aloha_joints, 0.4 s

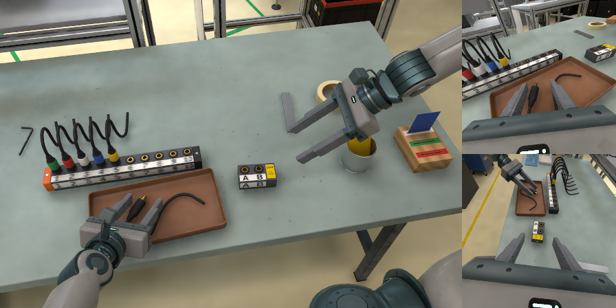R joints 124 17 -118 121 -91 18 28, 489 147 137, 12 70 -71, 99 -16 0, 75. L joints 62 109 -86 123 134 -10 126, 485 511 35, 78 -37 -50, -42 -91 0, 60. Torso joints 587. Camera -13 423 811, 60 -14 -79, -24 -97 -1
[1.085, 1.900, -1.502, 2.152, 2.346, -0.181, 2.206, 0.47, 2.162, 0.295, -2.056, 2.109, -1.580, 0.308, 0.496, 0.58, 0.587]

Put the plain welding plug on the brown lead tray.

[1.068, 2.022, -1.331, 2.183, 2.376, -0.324, 2.284, 0.47, 2.162, 0.296, -2.056, 2.109, -1.579, 0.308, 0.496, 0.58, 0.587]
